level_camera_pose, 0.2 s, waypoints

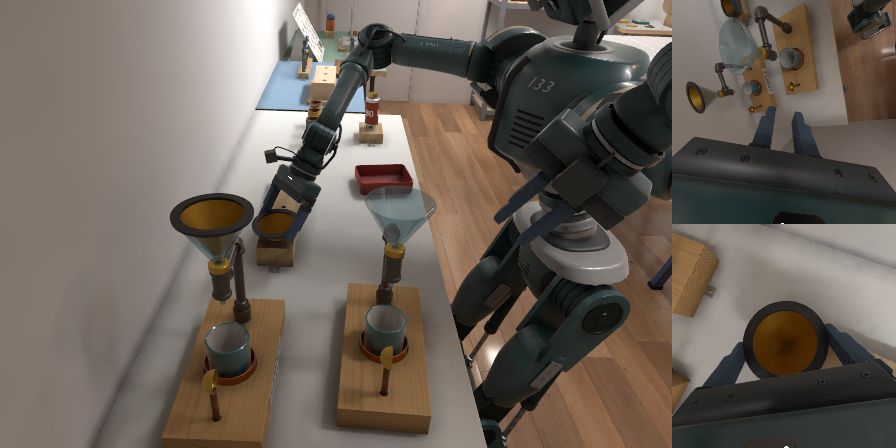R -114 589 943, -43 85 -30, -58 -1 82, 106. L 210 287 470, -44 85 28, 71 52 -48, 24. Base. Camera 669, 2 53 85, 100 -3 0
R472647486457585470442499582106 L552572368456585528571552452024 B500500500

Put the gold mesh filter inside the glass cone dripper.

R472641486457585470442499582102
